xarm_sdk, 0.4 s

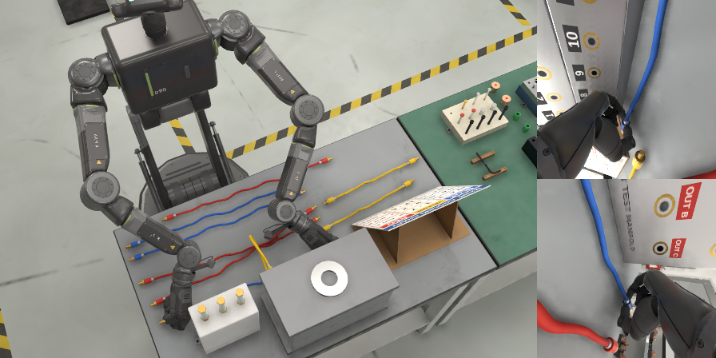R 638 -264 9, 1 -71 -71, 100 3 -1, 3, tips 18 33 106, 19 60 108, 7 44 65, -10 40 59, -21 41 53. L 619 286 9, 1 71 -71, -100 0 -1, 3, tips 18 -33 106, 18 -60 107, 7 -43 65, -10 -41 57, -22 -41 52. Base. Camera 1213 -183 1745, -45 19 -87, 41 91 -1
right.set_servo_cartesian([638.1, -263.7, 9.2, -179.0, 45.0, 92.6])
right.set_gripper_position(30)
right.move_thumb(17.9, 33.3, 105.9)
right.move_index(18.6, 59.5, 107.9)
right.move_middle(6.6, 43.9, 65.3)
right.move_ring(-9.8, 40.4, 58.6)
right.move_little(-21.4, 40.6, 52.7)
left.set_servo_cartesian([619.2, 286.0, 9.3, -179.1, 44.9, -89.4])
left.set_gripper_position(30)
left.move_thumb(17.7, -33.3, 105.8)
left.move_index(18.2, -59.9, 107.3)
left.move_middle(6.7, -43.5, 64.6)
left.move_ring(-9.8, -41.3, 57.3)
left.move_little(-21.6, -41.0, 52.3)
base.move(0.0, 0.0, 0.0)

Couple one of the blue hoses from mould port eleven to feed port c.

right.set_servo_cartesian([627.6, -256.2, 35.9, -165.5, 44.2, 114.6])
right.set_gripper_position(0)
right.move_thumb(18.0, 38.5, 103.5)
right.move_index(19.6, 52.9, 105.2)
right.move_middle(6.6, 44.9, 62.6)
right.move_ring(-9.8, 41.3, 57.0)
right.move_little(-21.6, 42.1, 50.6)
left.set_servo_cartesian([617.3, 262.7, 39.7, -173.3, 41.2, -98.6])
left.set_gripper_position(0)
left.move_thumb(17.7, -36.3, 103.7)
left.move_index(19.2, -54.6, 104.4)
left.move_middle(6.7, -44.5, 63.6)
left.move_ring(-9.8, -42.1, 56.0)
left.move_little(-21.4, -41.2, 51.7)
base.move(-0.1, 0.0, 0.0)
